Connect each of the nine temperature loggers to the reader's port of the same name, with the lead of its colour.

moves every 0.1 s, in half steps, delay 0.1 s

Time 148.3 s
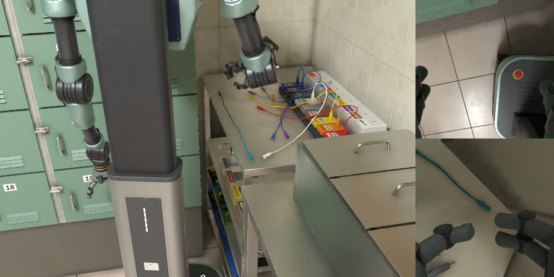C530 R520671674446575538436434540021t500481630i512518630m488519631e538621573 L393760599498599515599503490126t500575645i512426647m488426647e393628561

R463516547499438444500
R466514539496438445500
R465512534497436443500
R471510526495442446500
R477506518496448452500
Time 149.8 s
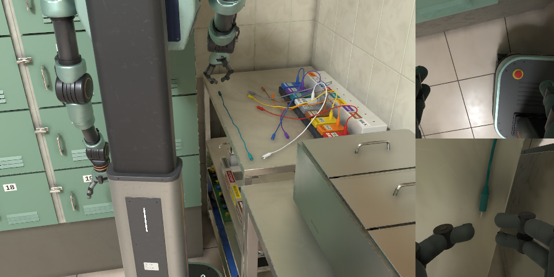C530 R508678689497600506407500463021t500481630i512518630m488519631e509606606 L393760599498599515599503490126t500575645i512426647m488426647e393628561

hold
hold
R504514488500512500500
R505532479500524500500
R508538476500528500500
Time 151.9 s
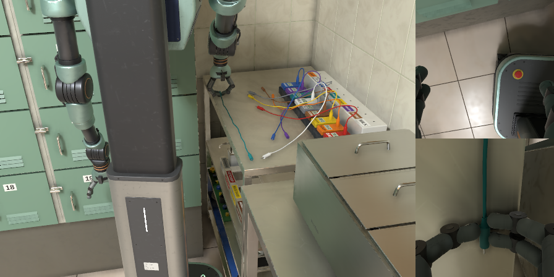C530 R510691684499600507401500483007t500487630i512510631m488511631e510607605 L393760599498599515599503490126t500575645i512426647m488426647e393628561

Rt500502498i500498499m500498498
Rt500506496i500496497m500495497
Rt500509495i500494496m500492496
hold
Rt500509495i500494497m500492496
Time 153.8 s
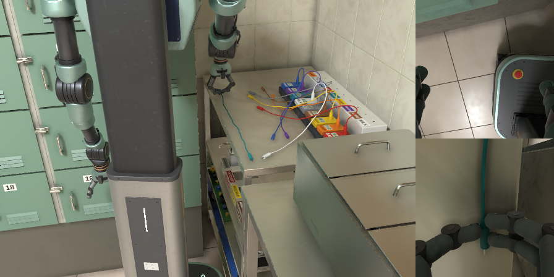C530 R510688683499600507402500483004t500488629i512508630m488510631e510609603 L393760599498599515599503490126t500575645i512426647m488426647e393628561

R521428465492452497500
R532410459489442492500
R545398456488442486500
R560398460489450477500
R575408459490458470500
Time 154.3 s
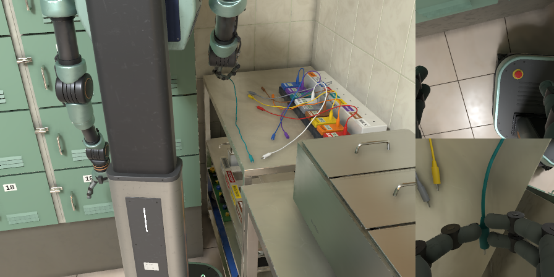C530 R519666674506600500419504441004t500488630i512508630m488510631e510614596 L393760599498599515599503490126t500575645i512426647m488426647e393628561

R590426462492468464500
R605444466492474460500
R616462471493480455500
R620472472493482452500
R619480476494484451500
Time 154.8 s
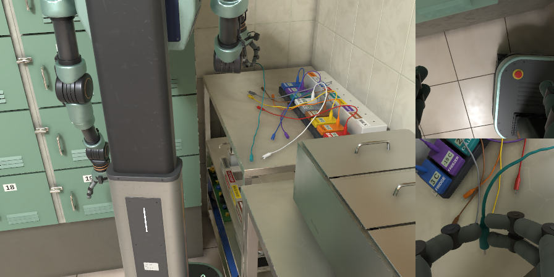C530 R546650665541591499443524422004t500488630i512508630m488510631e515618590 L393760599498599515599503490126t500575645i512426647m488426647e393628561

R622484476494484448500
R621488477492482444500
R619494476490480443500
R611504478487476440500
R597514480486474442500
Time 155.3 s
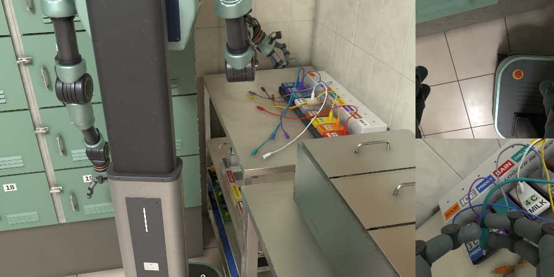C530 R580646659579561503474539412004t500488630i512508630m488510631e524622581 L393760599498599515599503490126t500575645i512426647m488426647e393628561

R580530479480468446500
R560542482475464449500
R539552484471460451500
R523556485469458457500
R514550491472460464500
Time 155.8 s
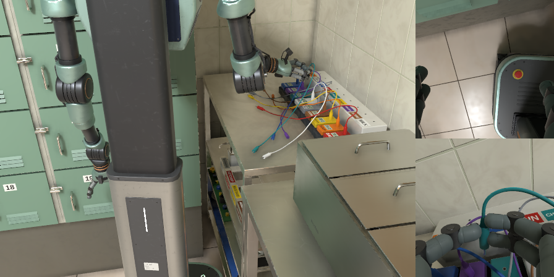C530 R598656656595520524520519404004t500488630i512508630m488510631e530625567 L393760599498599515599503490126t500575645i512426647m488426647e393628561

R510544497476464472500
R504538498485478484500
R501532498
R497516500
hold
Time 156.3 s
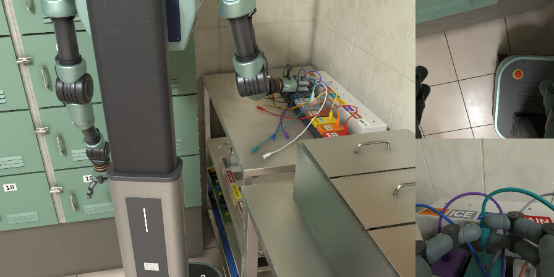C530 R600666656591508542542499409004t500488630i512508630m488510631e532626562 L393760599498599515599503490126t500575645i512426647m488426647e393628561

hold
hold
hold
hold
hold
hold
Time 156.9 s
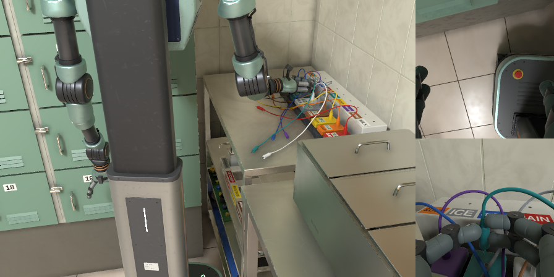C530 R600667656591509541541500409004t500488630i512508630m488510631e531626562 L393760599498599515599503490126t500575645i512426647m488426647e393628561

hold
R495506494
R492516491497500500500
R496516495
R503510500
R503508500
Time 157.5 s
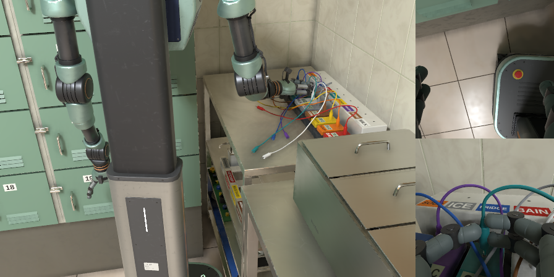C530 R599670655591509541541498409004t500488630i512508630m488510631e531626563 L393760599498599515599503490126t500575645i512426647m488426647e393628561

R500508500
R498510499
R498512499
hold
R500504497
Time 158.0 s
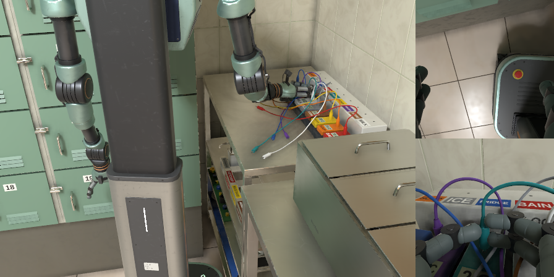C530 R599672655591509541541499409004t500488630i512508630m488510631e531625565 L393760599498599515599503490126t500575645i512426647m488426647e393628561

R500502497
hold
hold
R500502497
R498512496t500514491i500490494m500488493
R495522496t500516489i500487492m500486492
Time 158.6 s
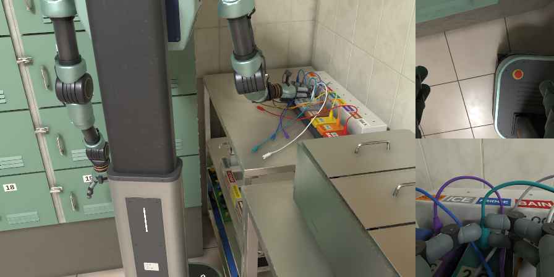C530 R599672655591509541541499409004t500488630i512508630m488510631e531625565 L393760599498599515599503490126t500575645i512426647m488426647e393628561

R492530494
R495532494t500516489m500485491
R495530494
R495526494
R499514494
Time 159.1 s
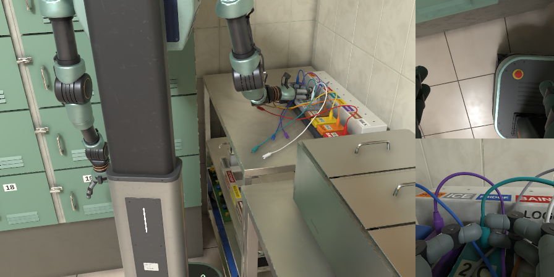C530 R599674655591507541541499409004t500488630i512508631m488510631e530625569 L393760599498599516599503490126t500575645i512426647m488426647e393628561

R501502496
R502498497
R502496497
hold
hold
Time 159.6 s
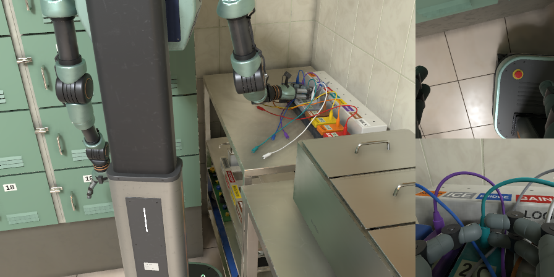C530 R599674655591510541542499409004t500488630i512508631m488510631e530625566 L393760599498599515599503490126t500575645i512426647m488426647e393628561

hold
R501492498
R501490498
hold
hold
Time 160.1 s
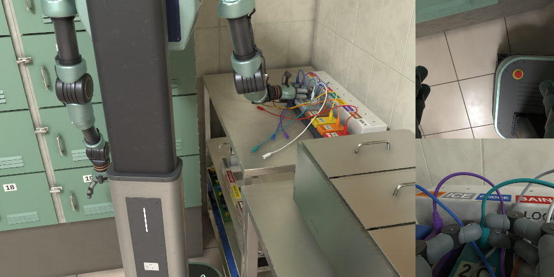C530 R599674655591510541541498409004t500488630i512508631m488510631e530625566 L393760599498599515599503490126t500575645i512426647m488426647e393628561

R500494497t500517488i500487492
R500498497t500512491i500491494m500490493
Rt500502497i500501498m500500497
R500496497t500493500i500509499m500507499
Rt500492501i500511500m500509500
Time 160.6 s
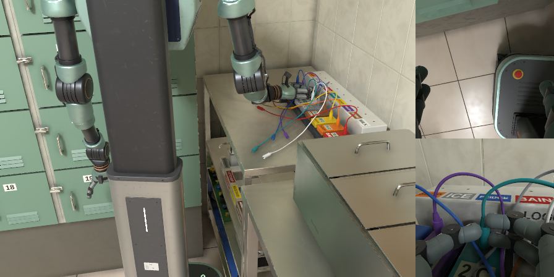C530 R599674655591509541541499409004t500488630i512508630m488510631e530625566 L393760599498599515599503490126t500575645i512426647m488426647e393628561

Rt500491501i500511501m500510501
Rt500495500i500505501
Rt500499499m500507501
Rm500506501
Rt500501500m500506502
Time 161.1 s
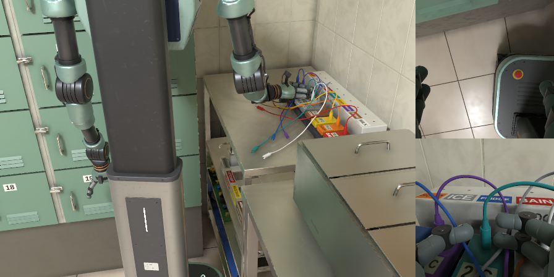C530 R599673655591509541541499409021t500480629i512519630m488517630e530625566 L393760599498599515599503490126t500575645i512426647m488426647e393628561

Rm500506502
R494498491m500506502
R483492485m500506502
R473480483
R464468481
